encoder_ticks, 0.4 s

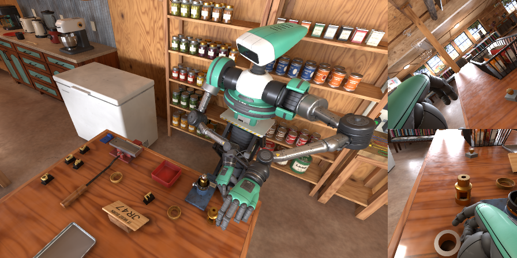R joints 33 6 -67 96 -2 -65 98, 432 189 25, 11 61 -79, 98 -18 0, 48, tips 15 3 124, 15 90 125, 6 43 74, -10 40 64, -21 39 59. L joints 111 55 -118 101 20 -43 91, 656 251 242, 58 3 -81, -81 -4 -58, 46, tips 15 -16 124, 24 -77 125, 6 -77 125, -10 -40 66, -22 -39 59. Torso joints 369. Base. Camera 944 328 794, -62 -47 -62, -64 77 6
2428,2114,1291,3145,2022,1311,3163,48,15,3,124,15,90,125,6,43,74,-10,40,64,-21,39,59,3311,2676,702,3192,2275,1560,3084,46,15,-16,124,24,-77,125,6,-77,125,-10,-40,66,-22,-39,59,369,0,0,2048

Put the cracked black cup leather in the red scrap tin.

2429,2136,1304,3191,2040,1285,3149,48,15,3,124,16,90,125,6,43,74,-10,40,66,-21,39,59,3311,2676,702,3192,2276,1560,3084,46,15,-16,124,24,-77,125,6,-77,125,-10,-40,65,-21,-39,59,369,0,0,2048
